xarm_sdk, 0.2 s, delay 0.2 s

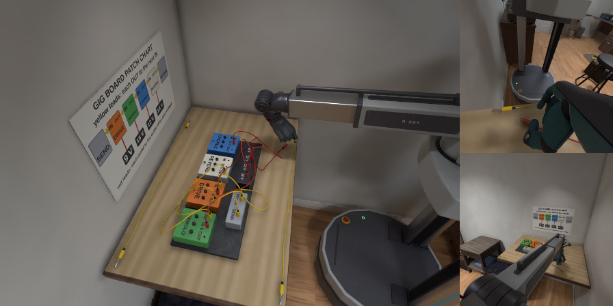R 627 -87 99, 4 -46 -89, -89 39 -24, 8, tips 18 28 104, 18 67 105, 7 36 86, -9 31 78, -18 32 70. Base. Camera 548 820 902, 25 -64 -72, -94 -35 -1
arm.set_servo_cartesian([627.5, -86.6, 98.9, -164.7, -23.2, -119.6])
arm.set_gripper_position(76)
arm.move_thumb(17.5, 28.3, 103.6)
arm.move_index(17.6, 66.9, 105.1)
arm.move_middle(6.7, 36.3, 86.1)
arm.move_ring(-8.6, 31.3, 78.5)
arm.move_little(-18.3, 32.4, 70.2)
base.move(0.0, 0.0, 0.0)

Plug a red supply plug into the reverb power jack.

arm.set_servo_cartesian([626.4, -84.4, 57.7, -174.4, -18.4, -112.7])
arm.set_gripper_position(77)
arm.move_thumb(17.4, 27.9, 104.0)
arm.move_index(17.6, 66.7, 105.1)
arm.move_middle(6.6, 35.9, 85.5)
arm.move_ring(-8.6, 31.2, 78.1)
arm.move_little(-18.0, 32.6, 70.7)
